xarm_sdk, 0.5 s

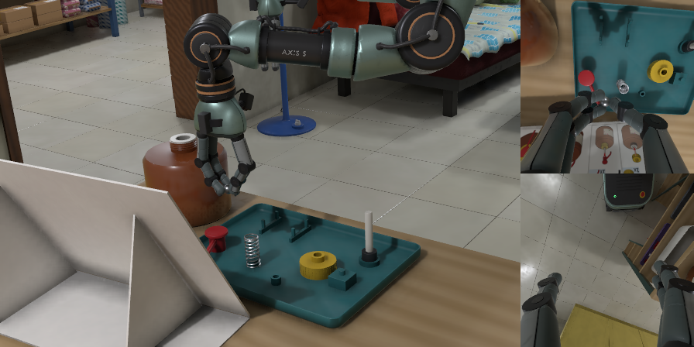R 487 -202 200, 0 0 -100, 0 100 0, 126, tips 0 -75 146, 12 74 147, -12 74 147. L 491 371 140, -3 -2 -100, -87 49 1, 4, tips 0 11 145, 12 -11 147, -12 -9 146. Base. Camera 238 1530 645, 16 -91 -38, -99 -14 -7
right.set_servo_cartesian([486.7, -202.1, 200.0, -179.9, -0.1, 180.0])
right.set_gripper_position(850)
right.move_thumb(0.0, -74.9, 145.6)
right.move_index(11.5, 73.6, 146.7)
right.move_middle(-11.5, 73.6, 146.7)
left.set_servo_cartesian([490.8, 370.9, 139.7, 179.2, -2.1, -119.0])
left.set_gripper_position(29)
left.move_thumb(0.0, 11.2, 145.3)
left.move_index(11.5, -11.4, 146.8)
left.move_middle(-11.5, -8.8, 146.2)
base.move(0.0, 0.0, 0.0)

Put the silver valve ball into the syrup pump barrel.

right.set_servo_cartesian([487.0, -202.5, 199.7, -180.0, -0.1, 180.0])
left.set_servo_cartesian([556.2, 276.8, 186.5, 179.7, -2.4, -119.3])
left.set_gripper_position(0)
left.move_thumb(0.0, 0.8, 140.8)
left.move_index(11.5, -1.7, 143.1)
left.move_middle(-11.5, -2.5, 143.8)
